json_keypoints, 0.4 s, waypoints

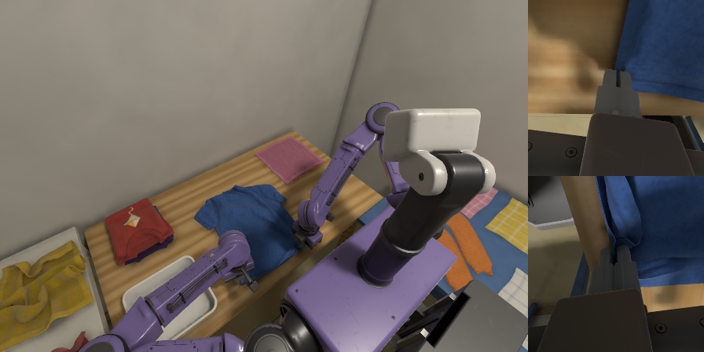R 280 -82 25, 0 -1 -100, 100 3 0, 5. L 317 172 38, 0 0 -100, -17 -99 0, 2. Base. Camera 22 302 865, 54 -42 -73, -60 -80 1
{"right": {"points": [279.7, -81.1, 145.0, 267.6, -82.0, 25.0, 292.3, -81.3, 25.1]}, "left": {"points": [316.8, 172.1, 158.1, 314.8, 161.3, 38.1, 318.6, 183.1, 38.1]}, "base": [0.0, 0.0, 0.000]}

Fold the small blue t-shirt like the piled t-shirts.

{"right": {"points": [286.7, -81.9, 171.9, 275.5, -86.0, 51.9, 298.5, -78.5, 51.9]}, "left": {"points": [322.5, 171.3, 180.3, 320.2, 158.9, 60.3, 324.5, 183.9, 60.3]}, "base": [-0.1, 0.0, 0.000]}
